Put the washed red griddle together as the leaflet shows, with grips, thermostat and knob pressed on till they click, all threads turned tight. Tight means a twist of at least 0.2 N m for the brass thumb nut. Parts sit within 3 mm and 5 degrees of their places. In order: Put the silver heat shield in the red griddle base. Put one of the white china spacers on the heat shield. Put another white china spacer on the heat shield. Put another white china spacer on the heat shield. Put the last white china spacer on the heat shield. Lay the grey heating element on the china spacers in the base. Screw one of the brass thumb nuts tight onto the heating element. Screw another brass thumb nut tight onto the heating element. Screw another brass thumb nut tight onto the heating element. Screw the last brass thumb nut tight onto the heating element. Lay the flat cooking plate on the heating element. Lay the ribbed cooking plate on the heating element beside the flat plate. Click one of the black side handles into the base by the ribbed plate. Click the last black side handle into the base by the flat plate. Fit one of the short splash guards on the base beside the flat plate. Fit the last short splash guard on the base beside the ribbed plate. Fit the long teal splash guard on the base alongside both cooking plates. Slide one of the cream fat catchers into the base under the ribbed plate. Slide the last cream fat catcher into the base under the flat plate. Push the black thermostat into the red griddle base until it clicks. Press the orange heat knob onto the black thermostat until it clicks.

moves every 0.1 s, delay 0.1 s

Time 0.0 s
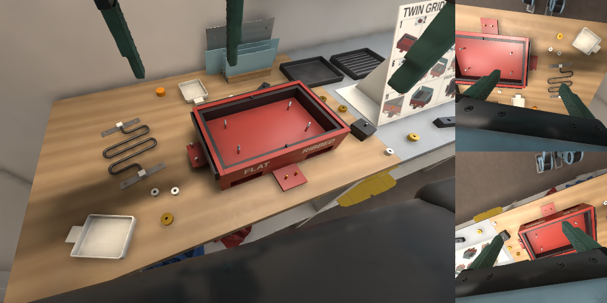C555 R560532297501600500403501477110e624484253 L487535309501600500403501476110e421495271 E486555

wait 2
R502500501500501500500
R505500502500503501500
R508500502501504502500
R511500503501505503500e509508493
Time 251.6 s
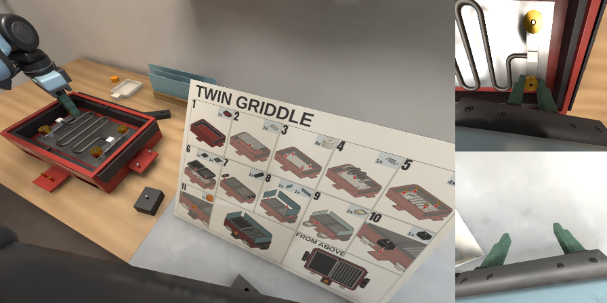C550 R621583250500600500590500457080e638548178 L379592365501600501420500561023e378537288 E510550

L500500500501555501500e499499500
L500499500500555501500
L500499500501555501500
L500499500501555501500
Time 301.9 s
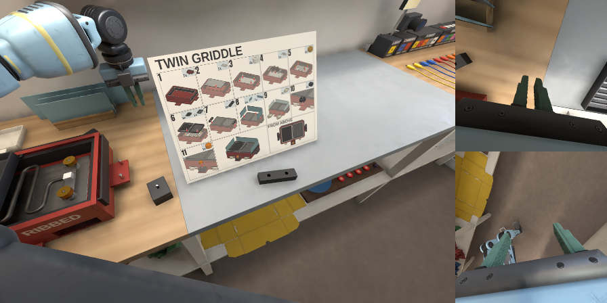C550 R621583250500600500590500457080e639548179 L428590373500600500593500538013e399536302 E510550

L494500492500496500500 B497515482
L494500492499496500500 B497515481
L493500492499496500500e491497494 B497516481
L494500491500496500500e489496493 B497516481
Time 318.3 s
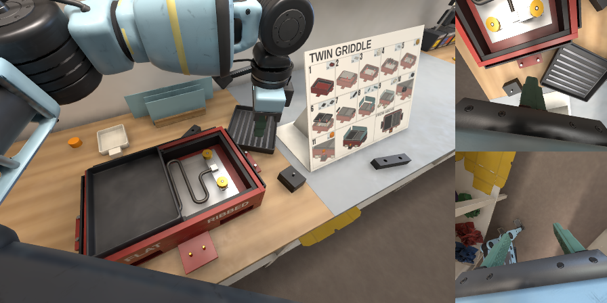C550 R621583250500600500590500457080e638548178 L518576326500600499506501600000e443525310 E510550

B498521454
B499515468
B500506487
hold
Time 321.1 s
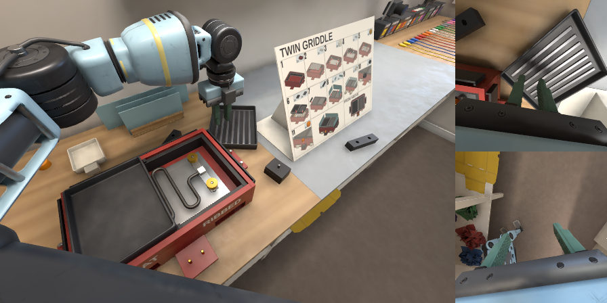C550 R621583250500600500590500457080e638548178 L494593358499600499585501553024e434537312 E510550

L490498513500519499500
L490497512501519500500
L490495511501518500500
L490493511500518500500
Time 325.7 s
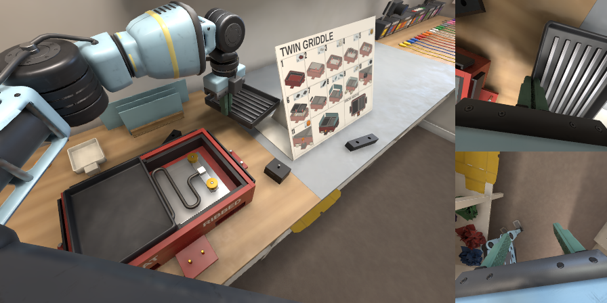C550 R621583250500600500590500457080e638548178 L499589362502600501563498577004e439536312 E510550

L511492494501482498500e505493500
Re501500501 L510492493501481499500e506493500
L510493493501482499500e505494501
L509496492501482499500e504497501
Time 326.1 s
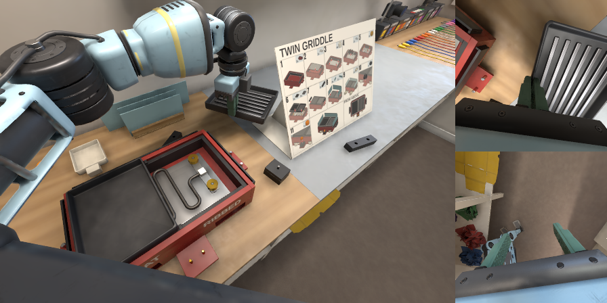C550 R622585251500600500590500457080e638549178 L504588360503600501539498592004e442535312 E510550

Re501499501 L510491493502482499500e504494500
L509492492502482499500e503494500
Re501502501 L507497491501482499500e503498501
L509490494502482498500e503493500
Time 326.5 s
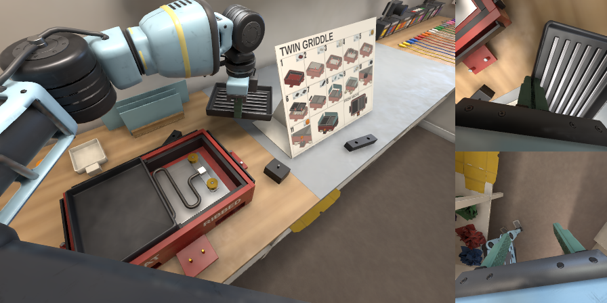C550 R622585251500600500590500457080e638549178 L508587356502600502511498599004e443535312 E510550

L507497491500482500500e504498501
Re500502501 L508492492501483499500e505494499
L506495491501483500500e502496500
Re500496500 L507490493502482499500e502492500
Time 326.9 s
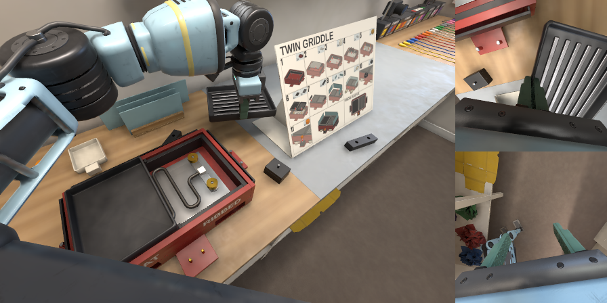C550 R622585251500600500590500457080e638551179 L511584353502600501483499599004e445534311 E510550

L505500490501482500500e502499501
Re500498500 L506492492502482500500e502494500
L504493492502482500500e502493500
Re501503500 L503497490501482500500e501496500
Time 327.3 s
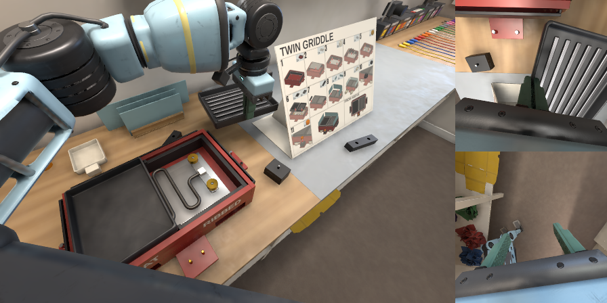C550 R621584250500600500590500457080e638548178 L514582349502600502456499590004e445530311 E510550

L504492492501482500500e502494499
L502497490500482501500e502497500
L503492491502482500500e501491500
L501497491501482500500e500495500
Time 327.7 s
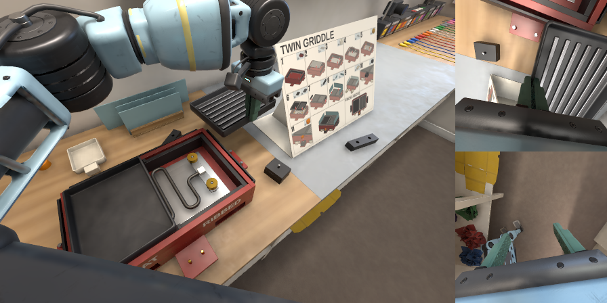C550 R621583250500600500590500457080e638547178 L515580344502600502432500574004e445528310 E510550

L501495491501482500500e500495500
L500496490501482501500e500496500
L499496490501482501500e501494500
L499496490501483501500e498494499
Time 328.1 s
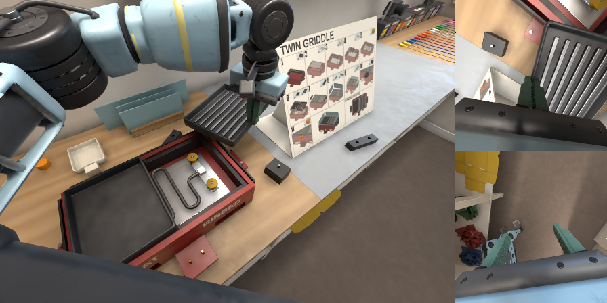C550 R621584250500600500590500457080e638547178 L516579340502600502415501552004e444527310 E510550

L498496491501483500500e499493500
Re500502501 L497496490500482501500e497494499
L496495490500482501500e497493499
L495498489500482501500e497496500
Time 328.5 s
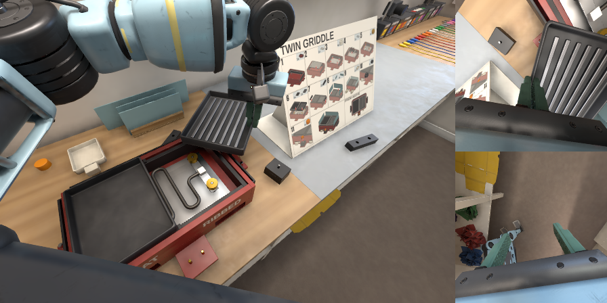C550 R621583250500600500590500457080e638548178 L515578336502600502403501526004e442525310 E510550

L495496490500482501500e495494499
L494498490500483501500e497496500
L496498494500490501500e498495499
hold
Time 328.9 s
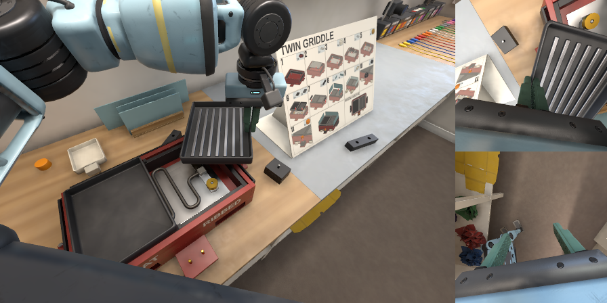C550 R621584250500600500590500457080e638548178 L513578332502600502400502500004e438524310 E510550

hold
L500496500500500502500
L499498499500500503500
L499498499500500503500
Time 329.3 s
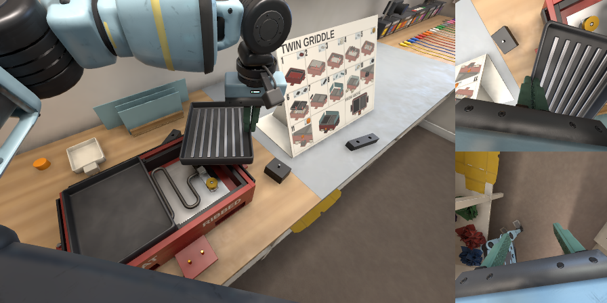C550 R621583250500600500590500457080e638548178 L513577332502600501400502500004e438522309 E510550

hold
L499498499500498502500
L496499495500492502500
L493499491499485502500
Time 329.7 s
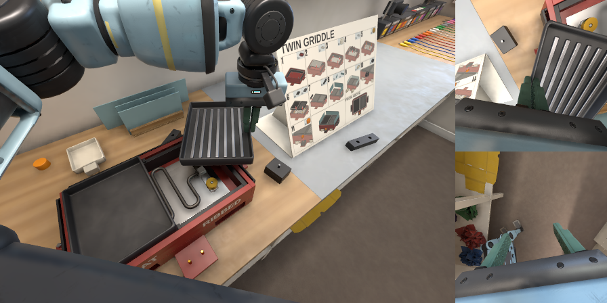C550 R621583250500600500590500457080e638548178 L512577331500600501400500497004e438522309 E510550

L490498489499482501500
L488498488500482501500
L486500488500482502500
L484501488500483502500
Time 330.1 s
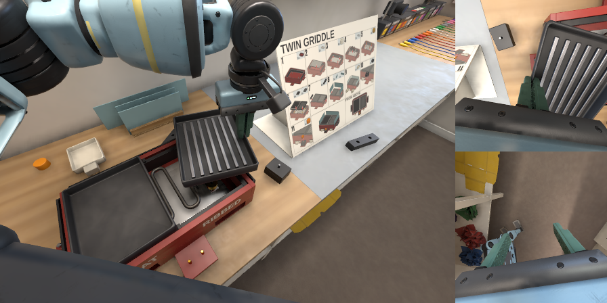C550 R621583250500600500590500457080e638548178 L508577326500600501405501469004e434521309 E510550

L481503487500483501500
L478505487499483501500e477497497
L479505489499487502500e480498497
L482505492499491502500e482499497
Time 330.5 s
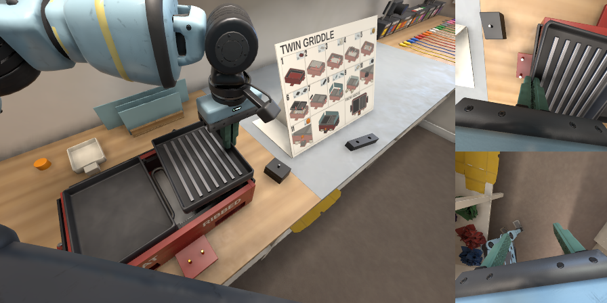C550 R621583250500600500590500457080e638548178 L500580321501600501416501446004e425521308 E510550

L490503495e490499498
Le497499499
L500498499499500502500
hold
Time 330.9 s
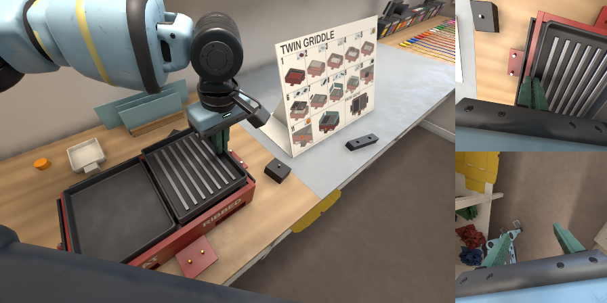C550 R621583250500600500590500457080e638548178 L496581319500600501419501441004e420521308 E510550

L500498499498500502500
L500499499495500503500
L500500498492500504500
L500501498492500504500
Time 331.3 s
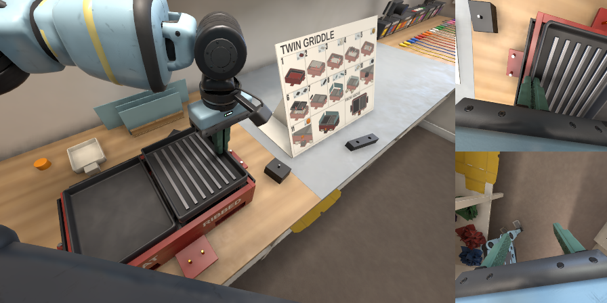C550 R621583250500600500590500457080e638548178 L496582319498600496419496441004e421521308 E510550

L500502499495500503500
L500504500
L500505501
L500503503
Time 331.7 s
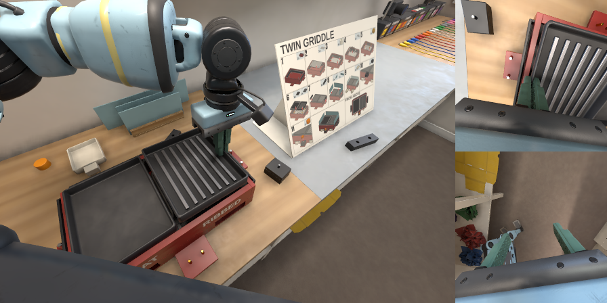C550 R621583250500600500590500457080e638548178 L496584319496600491419492441004e423523309 E510550

L500500504
L500499502501500501500
L500500501503500500500
L500501500503500500500
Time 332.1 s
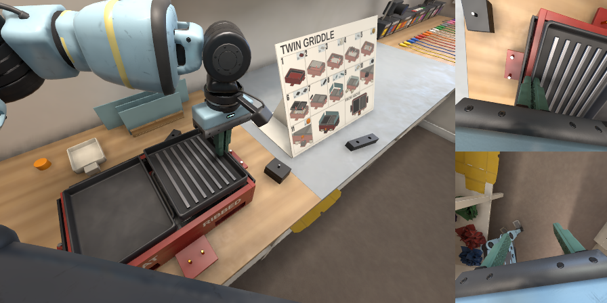C550 R621583250500600500590500457080e638548178 L496585320496600493419493441004e424524309 E510550

L500502499503500500500
hold
L500501500501500500510
L501500501500500500509
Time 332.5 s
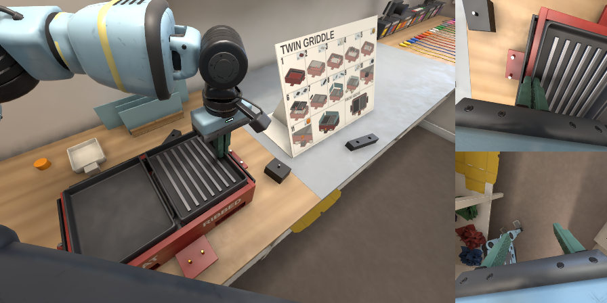C550 R621583250500600500590500457080e638548178 L496586320498600498419497441006e422524309 E510550

L501499501
L501499500
hold
hold
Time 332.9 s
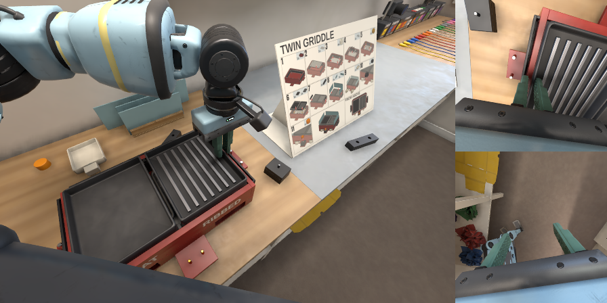C550 R621583250500600500590500457080e638548178 L497586320498600497419497441013e423524309 E510550

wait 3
R499501506500504500530 L500487500
R498501513500509500500 L502473499e502483496
R496502519500513500500 L510470497
R495503524500516500500 L520476495
